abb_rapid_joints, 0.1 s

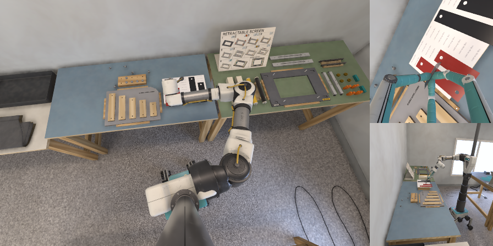R joints 79 38 -97 114 43 -82 -87, 658 -123 189, 53 -10 -84, -83 15 -54, 0, tips 0 -6 198, 5 2 199, -2 2 199. Torso joints 498. Base. Camera 30 -26 1137, 34 -11 -93, -30 -95 0
MoveAbsJ [79.0,38.3,-96.8,113.6,43.0,-81.6,-87.3], vmax, fine, tool0;
g_MoveTo 0.0;
Set_thumb [0.0,-5.9,198.0];
Set_index [5.1,1.9,198.6];
Set_middle [-2.0,1.7,199.1];
Set_torso [498.1];
Set_base [0.0,0.0,0.0];

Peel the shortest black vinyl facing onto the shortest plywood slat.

MoveAbsJ [79.2,28.7,-95.8,107.4,45.6,-84.0,-85.5], vmax, fine, tool0;
g_MoveTo 28.4;
Set_thumb [0.0,12.7,190.3];
Set_index [-19.5,-11.2,186.2];
Set_middle [22.9,-13.5,185.2];
Set_base [0.0,-0.2,0.0];
